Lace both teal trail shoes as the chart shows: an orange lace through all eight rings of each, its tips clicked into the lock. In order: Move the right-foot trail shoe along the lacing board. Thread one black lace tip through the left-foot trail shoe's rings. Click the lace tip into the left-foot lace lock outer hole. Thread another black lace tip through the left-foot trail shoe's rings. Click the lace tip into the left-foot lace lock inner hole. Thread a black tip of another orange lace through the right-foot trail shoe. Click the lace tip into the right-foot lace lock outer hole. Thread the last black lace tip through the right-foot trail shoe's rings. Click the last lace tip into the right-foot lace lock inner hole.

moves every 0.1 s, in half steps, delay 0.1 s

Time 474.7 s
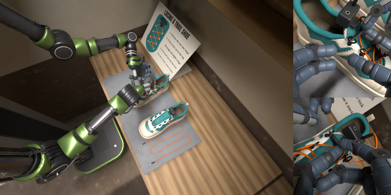C565 R504667345563554557572432485000t500492645i512504644m488479597e419622251 L500671360558560445442482420014t500516629i512485631m488485631e405614368

R495504509
R496504511494498496500
R496500511489496490500
R497498512481494483500t500498500i500500499 L500496500
R498496514474492477500t500496501
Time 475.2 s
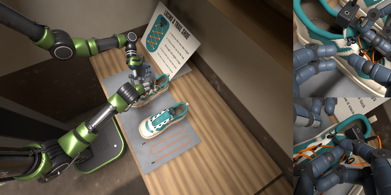C565 R503668346563554555571430488000t500494644i512504644m488479597e420622251 L500671360558560445442482420014t500516629i512485631m488485631e405614368

R498496514474492477500t500496501
R498498510481494483500t500495502
Rt500495502
hold
R500500500
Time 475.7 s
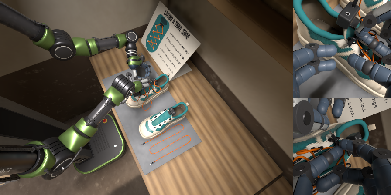C565 R503667348568553550561420503000t500492644i512505644m488479597e422622253 L500671360558560445442482420014t500516629i512485631m488485631e405614368

Rt500497502
R500500500t500498502
Ri500500501
Rt500498502
Ri500499500 L500500500
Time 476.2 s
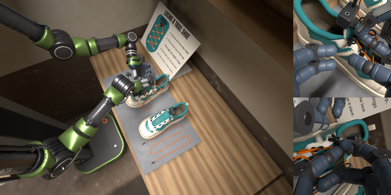C565 R503667348568553550560420503000t500493645i512505644m488479597e422622253 L500671360558560445442482420014t500516629i512485631m488485631e405614368

Rt500498501
Rt500497500
hold
Rt500497499
hold
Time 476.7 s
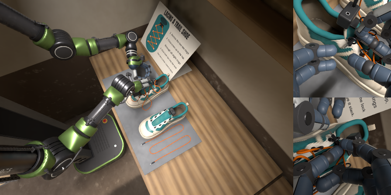C565 R503667348568553550560420503000t500492645i512505644m488479597e422622253 L500671360558560445442482420014t500516629i512485631m488485631e405614368

Rt500498500
Rt500500501
L498500496497502499500
L502502490495502498500
Rt500500501 L506504484493504499500
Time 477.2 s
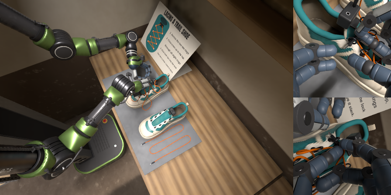C565 R503667348568553550560420503000t500492644i512505644m488479597e422622253 L500671360558560444442482421014t500516629i512485631m488485631e405614368

L508506480493504499500
L508506480495504498500
L506508486
Rt500499501 L506506488
L505504491
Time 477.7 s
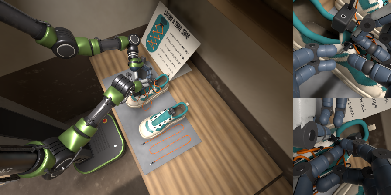C565 R503667348568554550560420503000t500493645i512505645m488479597e422622253 L502673357557556440440479423014t500516629i512485631m488485631e409612369

Rt500498501 L505504491
hold
Rt500497501
hold
hold
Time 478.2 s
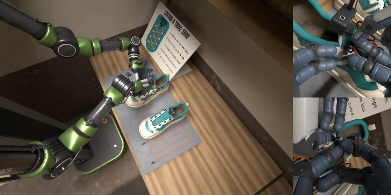C565 R503667348568554550560420503000t500493645i512505645m488479597e422622253 L503674355557556440440479423014t500516629i512485631m488485631e410612369

Rt500497501 Lt500495500i500505500m500505500
hold
Lt500495500i500505500m500505500
Lt500495500i500505500m500505500
Lt500495500i500505500m500505500
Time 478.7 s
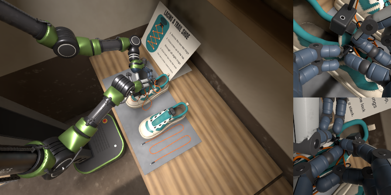C565 R503667348568553550560420503000t500492645i512505645m488479597e422622253 L503674355557556440440479423004t500511629i512489631m488490631e410612369

Rt500497502 Lt500495500i500505500m500505500
Lt500499499i500500499m500500499
Rt500499501 Lt500497498i500501499m500501499
Lt500497497m500500499
Rt500499500 Lt500496498i500503499m500502499
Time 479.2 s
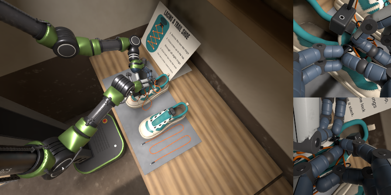C565 R503667348568553550560420503000t500492645i512505645m488479597e422622253 L503674355557556440440480423000t500507629i512493630m488494630e410612369

L499498498t500497498m500503499
hold
Rt500495501i500505501 Lt500499500
Rt500494501i500504501 Lm500501500
Ri500504501 Lt500498500
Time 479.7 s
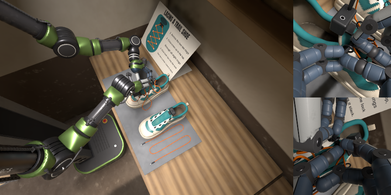C565 R503667348568553550560420503000t500492644i512508645m488479597e422622253 L503674355557556440440479423000t500505628i512494630m488495630e410612369

Rt500494502i500504501
Rt500493503i500504501 Li500502499
Rt500494503i500504501 Lm500502499
Ri500504501 Li500503499
Rt500494503i500504500
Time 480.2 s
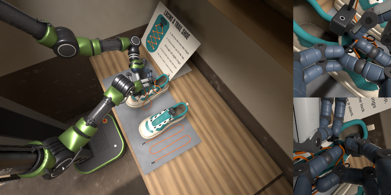C565 R503667348568553550560420503000t500491645i512513646m488479597e422622253 L503673355557556440440479423000t500504628i512494630m488495630e410612369

Rt500493503i500504500
Rt500492503i500504500 Lt500498499
Rt500491503
hold
hold
R499502498t500490503 L497504504
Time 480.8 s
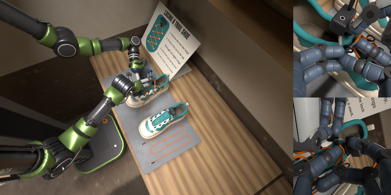C565 R503667348568553550560420503000t500491645i512518646m488479597e422622253 L503673355557556440440479423000t500504628i512494630m488495630e410612369

R500500496t500489503 L495508509
R501500493t500488503 L495512513t500498499
R502500490 L496510515
R504502489t500492503 L497510517503500501500
R503502488t500496502 L498508514507500501500
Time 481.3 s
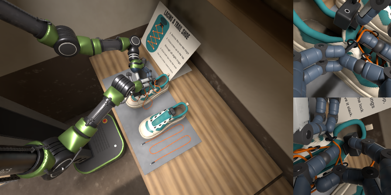C565 R504666348568553550560420502000t500486646i512518647m488479597e422622253 L503675357557556440440479423000t500504628i512495630m488495630e411611370

R505502487t500500501 L495506513515496499500
R505502487t500504500 L494504510523490498500
R506498488t500507499 L490498507529480500500
R504496489t500508498 L487494504532472502500
R502494490t500505498 L483490506529466506500
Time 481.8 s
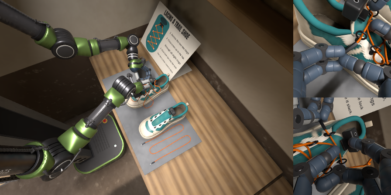C565 R505666346568553550561420503000t500490646i512518647m488479597e421622252 L502677361561564453445490417000t500504628i512495630m488495630e402616365

R502494490t500499499 L480490505528462507500
R502494490t500497500 L481488507521460507500
R503494492t500496501 L482488504520458508500
R503496492 L485488505524464504500
R503496492 L487488504530472499500
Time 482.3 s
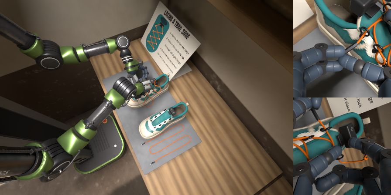C565 R505665344568553550560420503000t500491645i512518647m488479597e421622252 L499675363565573480468503405000t500504628i512495630m488495630e389620358

R502494490 L487486506537480493500
R501490488 L488484508542484491500
R501486484 L488482508543486488500
R501482484 L488480508545488487500
R498478487502500504500 L488478508545490487500
